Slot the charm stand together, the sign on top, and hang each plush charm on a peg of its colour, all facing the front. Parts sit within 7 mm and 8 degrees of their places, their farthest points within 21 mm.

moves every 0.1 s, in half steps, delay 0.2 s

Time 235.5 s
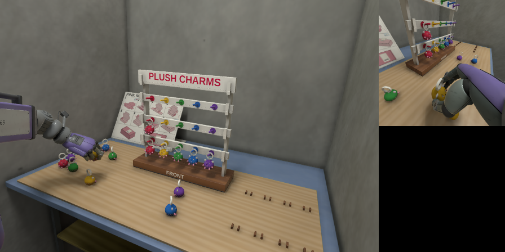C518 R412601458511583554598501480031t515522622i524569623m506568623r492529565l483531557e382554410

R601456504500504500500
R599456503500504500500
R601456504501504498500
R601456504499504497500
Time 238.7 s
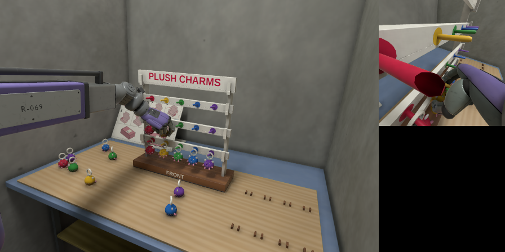C518 R476581474513587548596501474037t515519622i524571623m506571623r492528565l483530557e434537430

Rt500502500l500500507
Rt500501500i500503500m500503500l500501509
Rm500502500r500502505l500501506
Rt500499500r500502505l500501506
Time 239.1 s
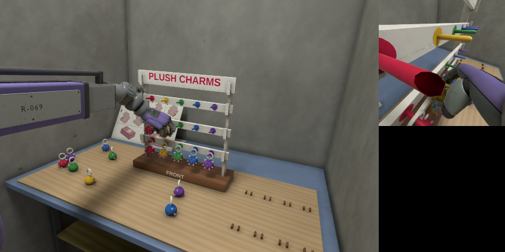C518 R476581474513587548596501474039t515520622i524574623m506574623r492529571l482531563e434537430

Rr500501503l500502505
Rr500500502l500501502
Rr500500502l500501502
Rt500498500i499502500m500502500
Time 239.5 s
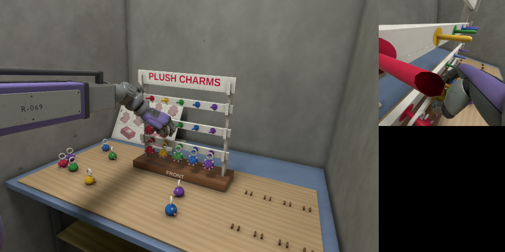C518 R476581474513587548596501474041t515519622i524576623m507576623r492531577l482532569e434537430

hold
hold
hold
hold
R495498485t500499500i500501500m500501500
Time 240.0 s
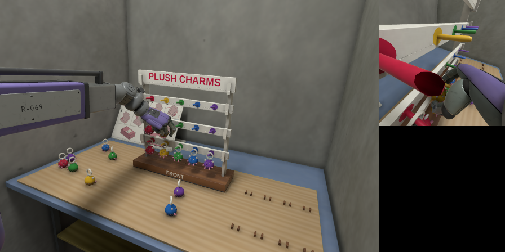C518 R476581474513587548596501474045t515518622i523577623m507578623r492531578l482532570e434537430

R487500470
R472502454498496499500
R457504449496490499500
R434510466494480498500
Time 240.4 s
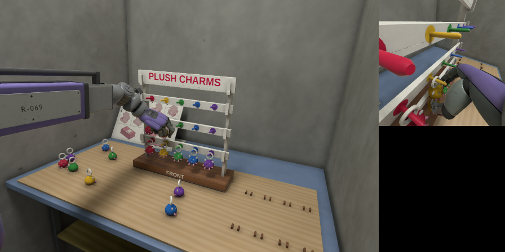C518 R474581470513587548597500474046t515517622i523578623m507578623r492531578l482532570e433537427

R413518493490470499500
R404522513486464497500
R403524523484464497500
R406526531484466497500
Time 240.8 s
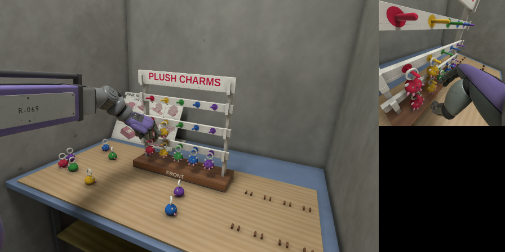C518 R456585466505590544600497494047t515517622i523578623m507579623r492531578l482532570e419539418

R411530536484468498500
R427528538485474499500
R442524537487478500500
R451524538490478499500
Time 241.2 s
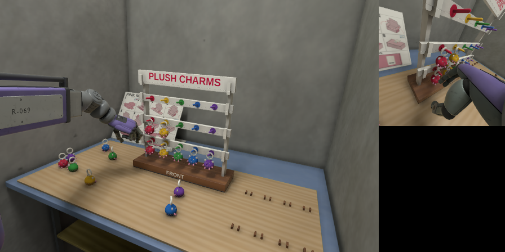C518 R439591472499594535599495515047t515517622i523578623m507579623r492531578l482532570e410542421

R454526539492476499500
R456530542494474500500
R459532545494474498500
R460532547494472498500
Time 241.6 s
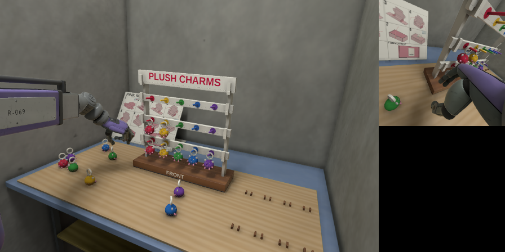C518 R428596480496596527595496532047t515517622i523578623m507579623r492531578l482532570e403546429

R461532550496472499500
R463534551497470501500
R466536549497470501500
R472536543500476500500
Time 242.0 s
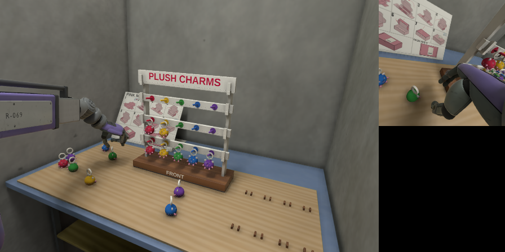C518 R419604491492597522586496550047t515517622i523578623m507579623r492531578l482532570e400551437

R479538535500482500500
R486536521
R492530510502496501500
R497518503
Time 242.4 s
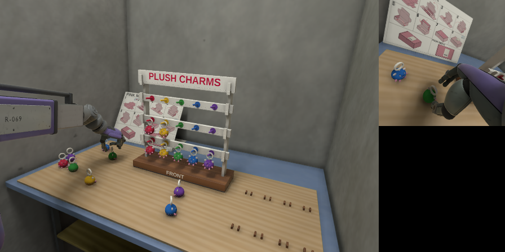C518 R413614500489598519577497564047t515517622i523578623m507579623r492531578l482532570e399560446

hold
hold
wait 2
R502510501
R501524503t500501500i500498500m500498500
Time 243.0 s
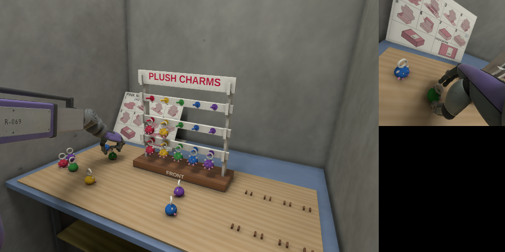C518 R413616501489597519576496564047t515517622i523578623m507579623r492531578l482532570e398562446

R499530504t500505500i500495500m500495500
R498528506t500508500i500492500m500491500
R499518502t500510500i500496500m500495500
Rt500503500i500496500m500495500
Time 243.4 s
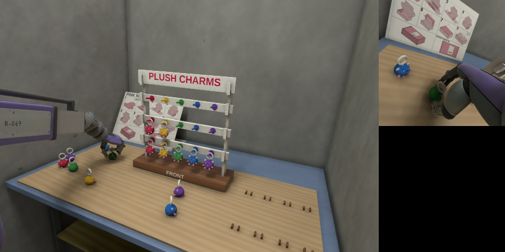C518 R412620502489597519576496564044t515518622i523576623m507577623r492531578l482532570e398566447

R501498498t500498500i500499500m500498500
Rt500502499i500497500m500497499r500500499l501500500
Rt501508498i500496499m500496498r500499496l501499497
Rt501512497i500495499m499495498l502499496
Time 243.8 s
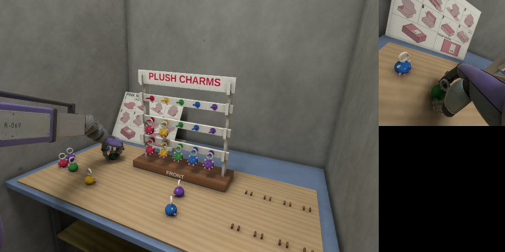C518 R412623502489597520576496564034t515522622i523572623m507571623r492531578l482532570e398568448

Rr500499496
Ri499494500m500494499r500499496l502499496
Ri499494499r500499496l501499496
Rr500499496
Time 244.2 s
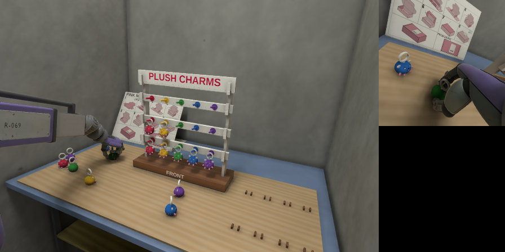C518 R412623502489597519576496564031t515524621i524571623m506570622r492530575l483531566e398568448

R501498498500502500500r500499496l501499496
R501496498500512500500r500499496l501500496
R501494498500526500500
R499494497500546500500r500499496
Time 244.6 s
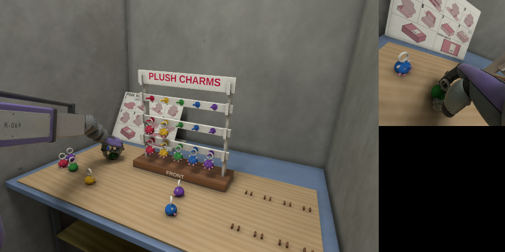C518 R412623502489597520579496562031t515524621i524570623m507569623r492529570l484530561e397568448

R497494497500564500500r500499496l500501498
R496496499500574500500
R498498499500576500500
R498500499500576500500r500500497
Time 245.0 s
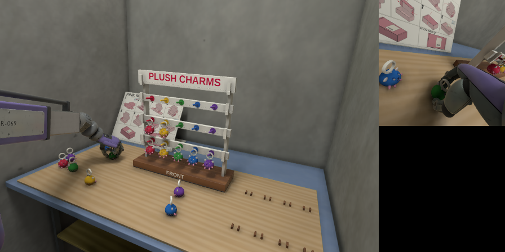C518 R412622502496597522595497530031t515524621i524570623m507569623r492528567l484531558e391568453

R498500499498572499500
R498500499498556499500
R498500499500538500500
R499500497500520500500
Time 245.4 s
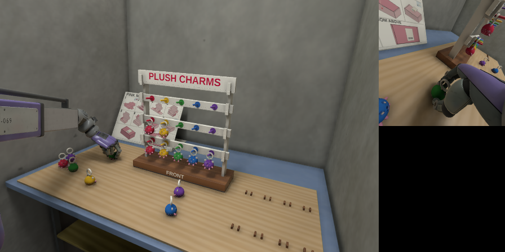C518 R412623502508597521598496479031t515524621i524570623m507569623r492528565l483531557e382569468

R501500498
hold
hold
Rt500508499i500496500m500496499
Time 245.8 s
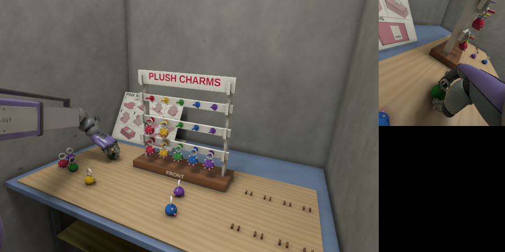C518 R412623502511597520594496466031t515524621i524570623m507569623r492528565l483531557e381569474

Rt500503500i500499500m500499500r500500499
Rt500499500i500501500m500501500r500500501
Rr499500500
Ri500501500m500501500r500500499
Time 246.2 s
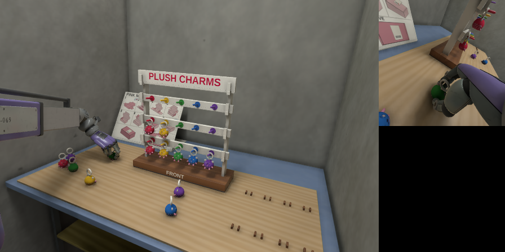C518 R412623502511597520594496466033t515523622i524571623m507570623r493528565l483531557e381569474

Rt500499500i500501500m500501500r500500499
Rt500497500i500503500m500503500
Rt500494500i500506500m500507500r500500503l500500503
Rt500495500l499500505
Rr499502507l499501510
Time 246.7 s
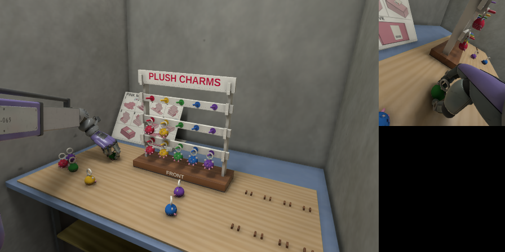C518 R412623502511597520594496466040t515520622i524575623m507574623r493528566l483531557e381569474

R501496498500498500500r499502506l499501506
R501496498500488500500t500498500i500503500m500503500r499501504
R501496498500476500500r500501503l500501502
R503496499500458500500r500501503l500501503
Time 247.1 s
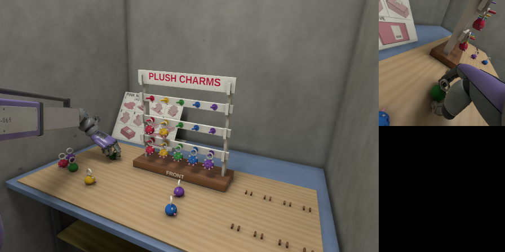C518 R412623502511597520595496468046t515517622i524578623m507578623r492529573l482532565e381569474

R503494499500440500500r500501503
R503494499500432500500r499501503l500500504
R503496497502430501500
R505498498502430501500r500501501l500500501
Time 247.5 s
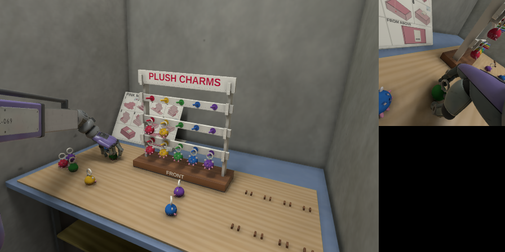C518 R412622503502598522600496508050t515515622i524580623m507581623r492531577l482532568e385568462

R505498498502430501500l501500501
R503498499502430501500
R503496499502434501500
R504496499502448501500
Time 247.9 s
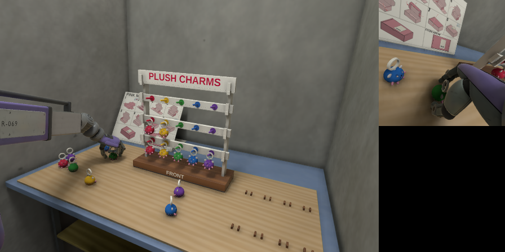C518 R412623503491598520583496556050t515515622i524580623m507581623r492531578l482532570e395568450

R504496499502464501500
R503498499503482503500
R503498497504494508500
R504498495506498513500
